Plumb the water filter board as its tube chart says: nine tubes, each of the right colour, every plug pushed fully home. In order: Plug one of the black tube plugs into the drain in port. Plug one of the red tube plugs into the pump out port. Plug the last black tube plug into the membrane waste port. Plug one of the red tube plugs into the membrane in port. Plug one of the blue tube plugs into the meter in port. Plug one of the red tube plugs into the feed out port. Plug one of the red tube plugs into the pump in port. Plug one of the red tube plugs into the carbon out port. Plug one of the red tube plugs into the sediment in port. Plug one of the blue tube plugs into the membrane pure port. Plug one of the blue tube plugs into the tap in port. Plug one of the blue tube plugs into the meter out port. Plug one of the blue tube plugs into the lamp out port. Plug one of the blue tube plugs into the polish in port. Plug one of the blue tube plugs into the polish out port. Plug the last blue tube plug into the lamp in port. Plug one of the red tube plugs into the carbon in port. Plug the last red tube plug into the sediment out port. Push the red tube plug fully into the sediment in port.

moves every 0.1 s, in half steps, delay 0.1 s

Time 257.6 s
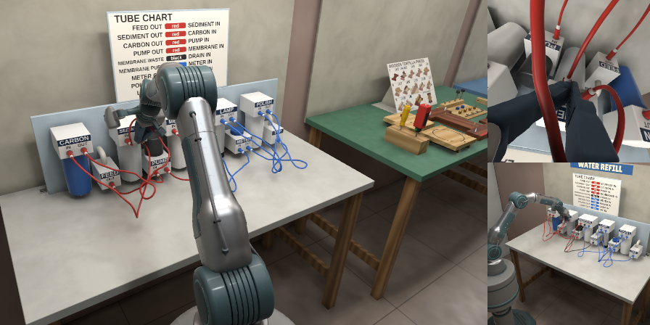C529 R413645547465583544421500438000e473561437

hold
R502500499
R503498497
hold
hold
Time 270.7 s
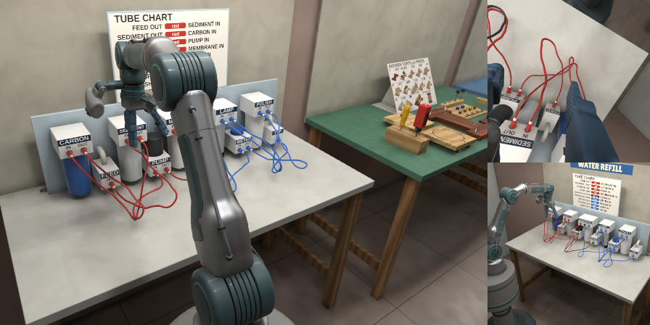C529 R425625498498600491426492433090e473551422

R513472488509514495500
hold
hold
hold
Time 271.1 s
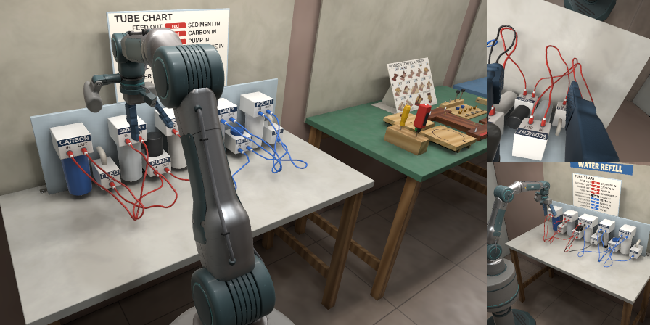C529 R428618496500600500417500444090e476546414

hold
R493508519502500501460
R481520544505500503460
R468538575508500506460
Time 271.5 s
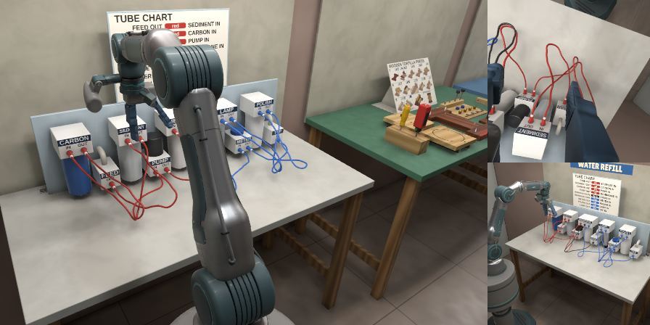C529 R427620498500600501418500443090e476546415

R459546596510500508460
R454552606513500509460
R452556608515500508470
R451560604515500508500
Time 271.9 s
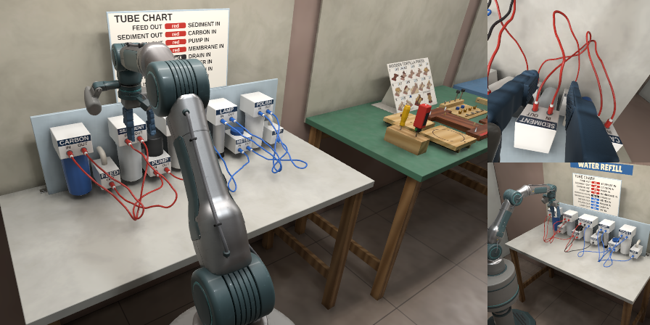C529 R417630517495600507418500443042e469556428

R454560597513500509500
R464554574
R476542548
R487520522505500503500
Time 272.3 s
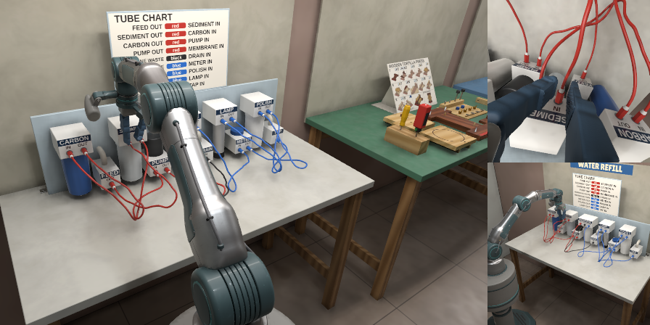C529 R409642535491599512418500443020e462572443

R496504507
hold
hold
hold
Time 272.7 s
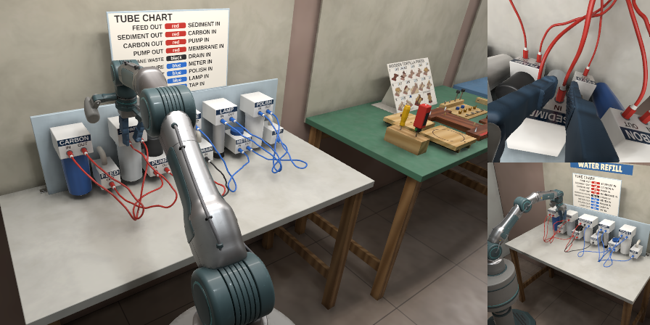C529 R407643537490598514418500443020e461575445

hold
R500500500
R499504502
R497510505
R496510507
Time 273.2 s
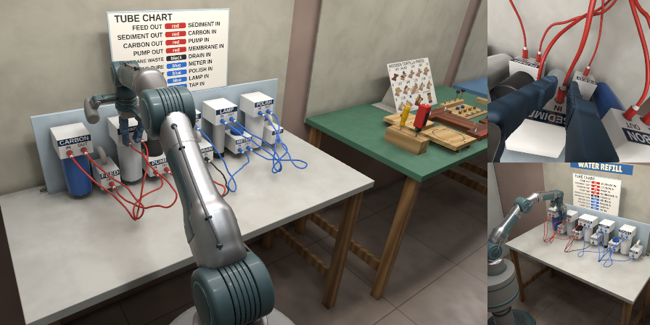C529 R407644537490598514418500443020e461576445

R496510507
R496512507
R498510507
R497504505
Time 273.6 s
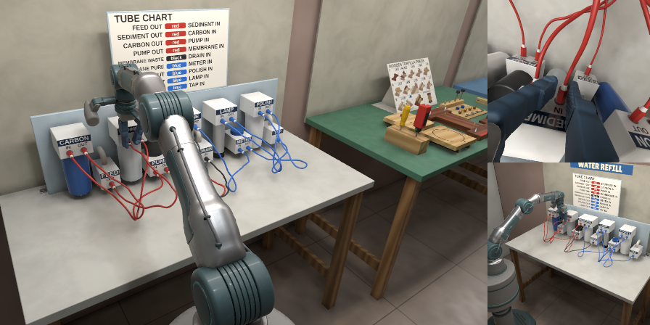C529 R405647539490598514418500443020e460579447

R500502500
hold
hold
R501496498500500500480
hold
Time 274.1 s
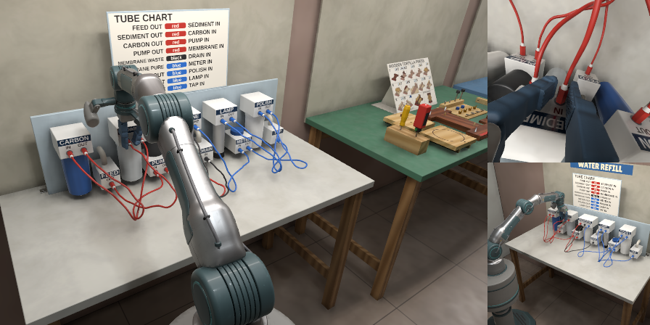C529 R405648540490598514418500443020e459580448

hold
hold
hold
hold
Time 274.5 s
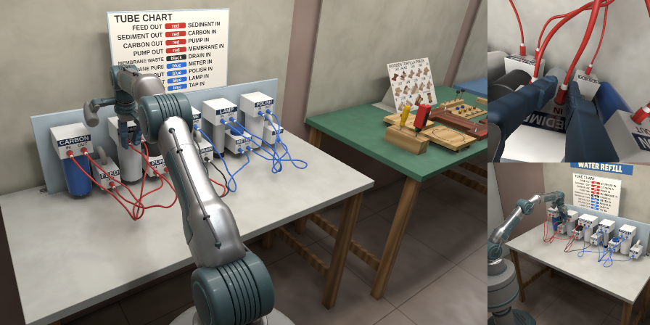C529 R405648540490598514418500443020e459580448

hold
hold
R501496498
hold
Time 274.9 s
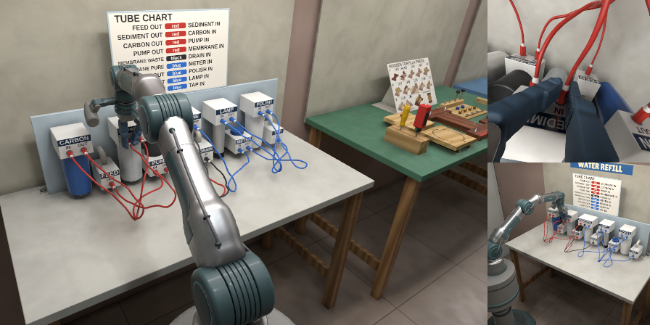C529 R405648540490598514417500444012e459580448

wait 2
R499496502
R496496507
R493496512
R490496515
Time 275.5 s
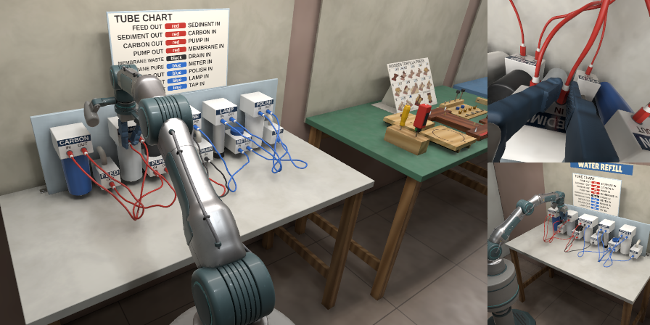C529 R405648540491599513417500444012e459582449

hold
hold
hold
R496496507
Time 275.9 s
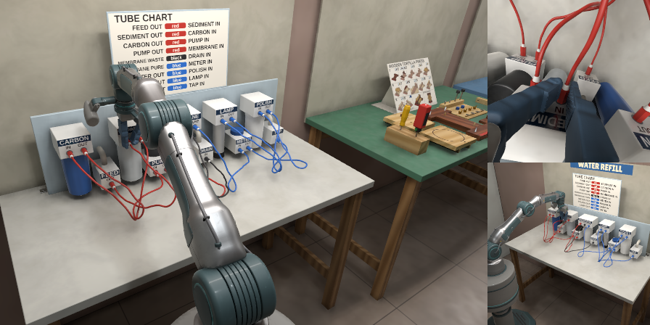C529 R405648540491599513417500444012e458585450

R501496502505498503510
R500496500504498501506
R500496500502500501500
hold
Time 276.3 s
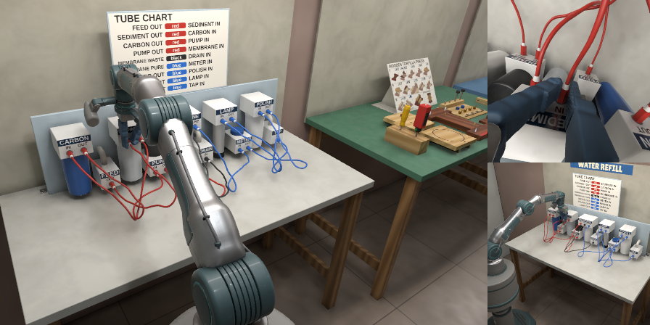C529 R405648540490599514418500443013e458583449

R505494495
R507476488
R511456478
R524438458498500499500
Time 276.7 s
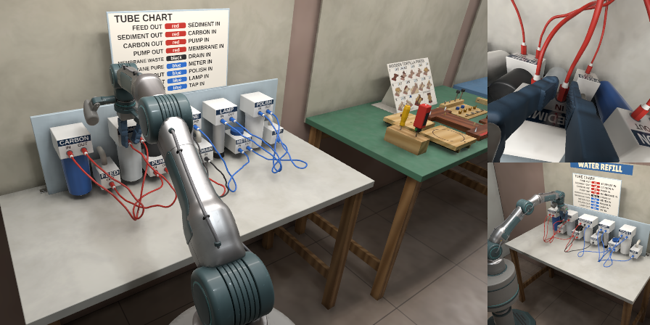C529 R405647540490599514418500443018e459581448

R539432438495500495540
R551434420492500494540
R557440410490500492540
R557446404488500493540
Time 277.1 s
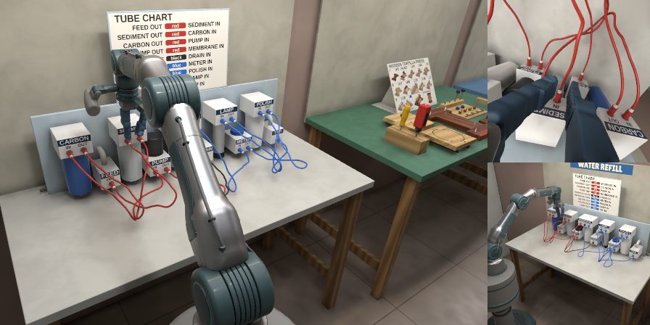C529 R413633527493599511418500443028e464567439

R557448404488500493540
R555450404488500493530
R551452412490500492500
R539460429490500494500
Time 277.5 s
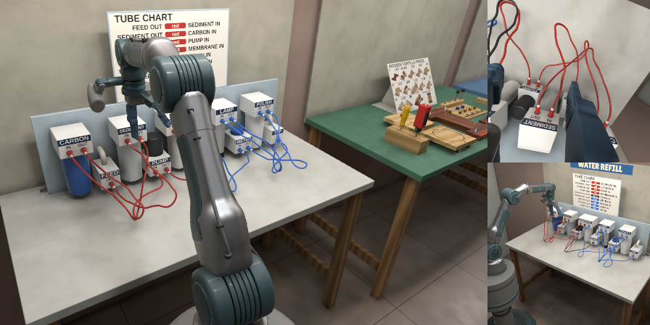C529 R424623508497600504418500443090e472553425

R528472449493500496500
R516486473
hold
hold
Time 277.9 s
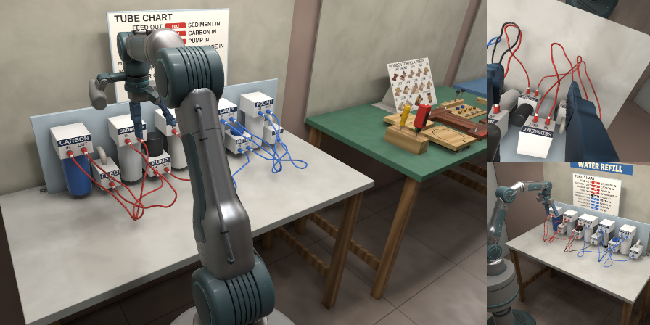C529 R429618500499600501418500443090e476547417

hold
hold
hold
hold
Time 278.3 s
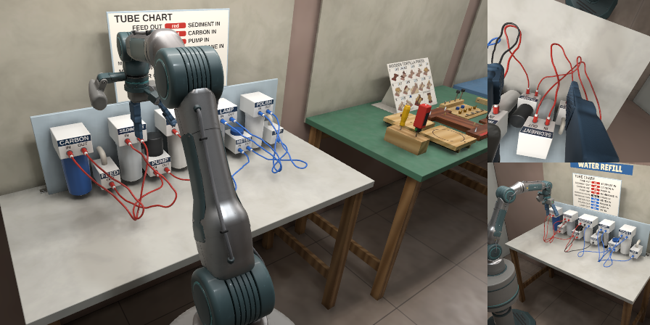C529 R429618500500600500418500443090e476547417

hold
hold
hold
hold
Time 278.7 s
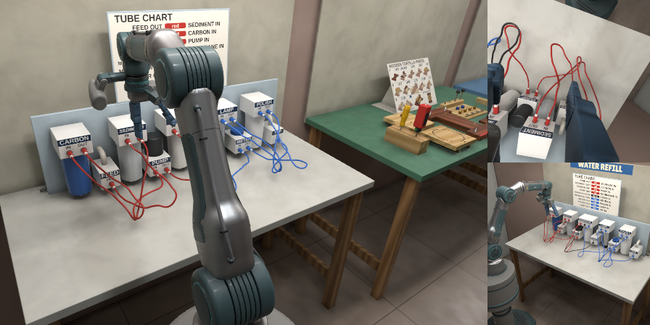C529 R429618500500600500418500443090e476547417

hold
hold
hold
hold
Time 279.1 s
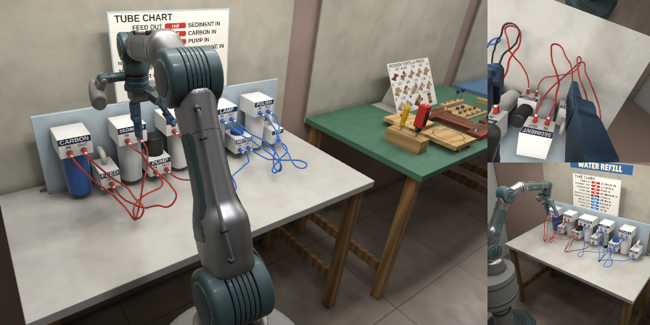C529 R429618500500600500418500443090e476547417

done
